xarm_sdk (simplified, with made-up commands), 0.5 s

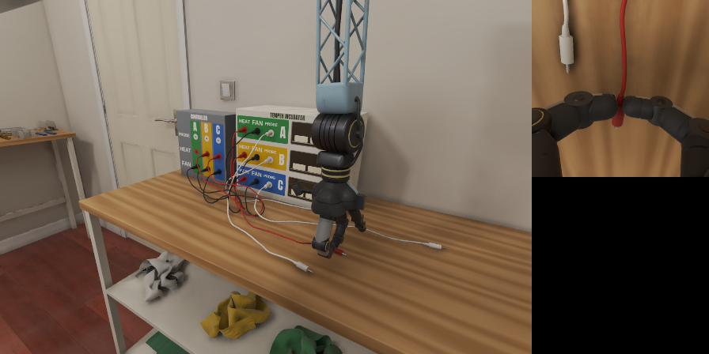R 573 -191 858, -1 -7 -100, 100 -8 0, 4, tips 0 -15 156, 30 125 156, 0 12 159, -30 126 156. Camera 39 -326 1222, 81 49 -33, 53 -85 3
arm.set_servo_cartesian([572.5, -190.9, 858.0, -179.8, 4.2, 85.2])
arm.set_gripper_position(20)
arm.move_thumb(0.0, -14.7, 156.5)
arm.move_index(30.3, 125.4, 156.2)
arm.move_middle(0.0, 12.1, 158.7)
arm.move_ring(-30.3, 125.9, 155.9)

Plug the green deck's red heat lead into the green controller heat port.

arm.set_servo_cartesian([577.4, -147.1, 915.1, -179.5, 4.1, 86.3])
arm.set_gripper_position(0)
arm.move_thumb(0.0, 4.1, 144.8)
arm.move_index(30.3, 126.0, 156.0)
arm.move_middle(0.0, -18.7, 136.6)
arm.move_ring(-30.3, 126.1, 155.7)
